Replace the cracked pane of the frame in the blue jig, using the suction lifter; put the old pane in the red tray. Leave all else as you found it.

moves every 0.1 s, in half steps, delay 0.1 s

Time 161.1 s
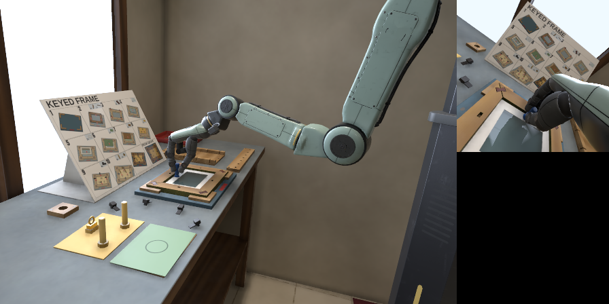C516 R463582484480598503407480531002t519545649i530566651m508567650r486552568e581541433

R512506501506500522500
R510506503505502514500
hold
R503496503
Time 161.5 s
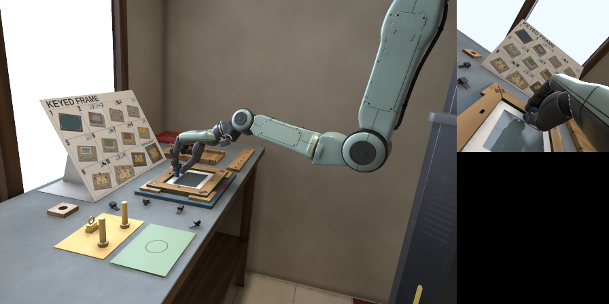C516 R464582484464593509412463530002t519545649i531566651m508567650r486552568e589543427

R502490501
R503482490499498498500
R504480476
R503484449497500495500
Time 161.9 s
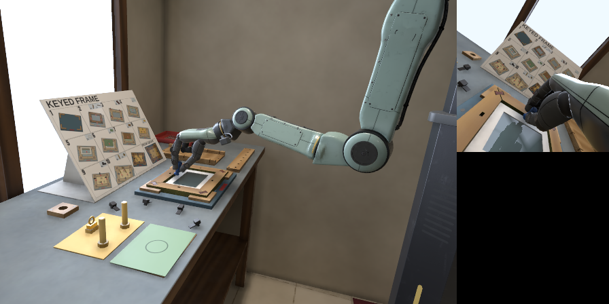C516 R464578482464593509412463529002t519545649i531566651m508567650r486552568e590543427

R502490422498500491500
R502496407498498491500
R501500401496498491500
R501502401496498491500t502512496
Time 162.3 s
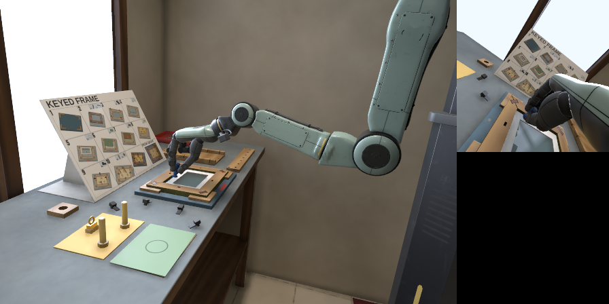C516 R464576464470595507410469530002t519545649i531566651m508567650r486552568e594543423

R501502403496498491500
R501502403496498491500
R501502401496498491500
R502500399496496491500
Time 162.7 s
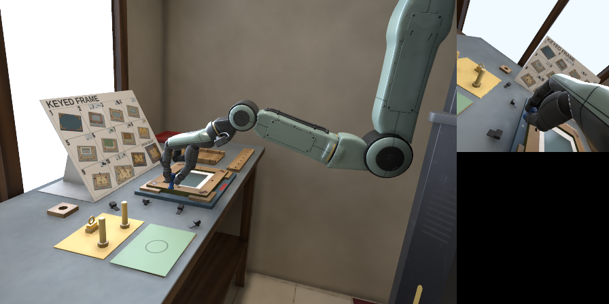C516 R465576441477597506408476530002t520545649i530566651m508567650r486552568e596543422

R499500401494496490500
R499502401494498490500
R499502401497498489500
R499502401497498489500
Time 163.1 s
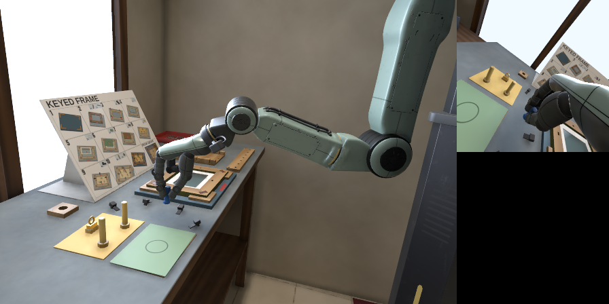C516 R465576419484599503406483529002t520545649i530566651m508567650r486552568e593543422

R501502401496498491500
R501506409496498491500
R500512421496498491500
R502516447
